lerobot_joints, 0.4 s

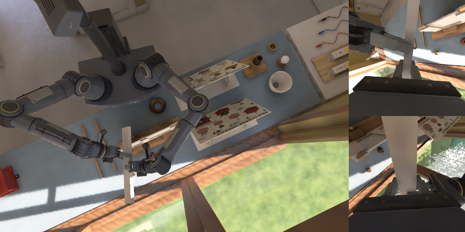R joints 37 33 70 108 -37 33 -125, 486 -26 353, 37 63 -68, 4 72 69, 50. L joints 22 62 77 73 142 -71 33, 536 -21 359, -6 -72 -69, 16 68 -72, 19. Torso joints 589. Base. Camera 503 214 1520, -13 3 -99, 23 97 0
{"right_j1.pos": 37.2, "right_j2.pos": 33.3, "right_j3.pos": 69.9, "right_j4.pos": 108.3, "right_j5.pos": -37.0, "right_j6.pos": 32.9, "right_j7.pos": -125.5, "right_grip.pos": 45, "left_j1.pos": 21.9, "left_j2.pos": 61.6, "left_j3.pos": 76.7, "left_j4.pos": 73.3, "left_j5.pos": 142.4, "left_j6.pos": -70.7, "left_j7.pos": 32.7, "left_grip.pos": 17, "t1.pos": 588.8, "forward.pos": 0.0, "left.pos": 0.0, "turn_left.pos": 0.0}

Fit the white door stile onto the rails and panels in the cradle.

{"right_j1.pos": 37.2, "right_j2.pos": 33.2, "right_j3.pos": 70.0, "right_j4.pos": 108.2, "right_j5.pos": -36.9, "right_j6.pos": 33.0, "right_j7.pos": -125.5, "right_grip.pos": 63, "left_j1.pos": 21.9, "left_j2.pos": 61.6, "left_j3.pos": 76.7, "left_j4.pos": 73.4, "left_j5.pos": 142.3, "left_j6.pos": -70.7, "left_j7.pos": 32.7, "left_grip.pos": 0, "t1.pos": 588.9, "forward.pos": -0.1, "left.pos": -0.1, "turn_left.pos": 0.0}
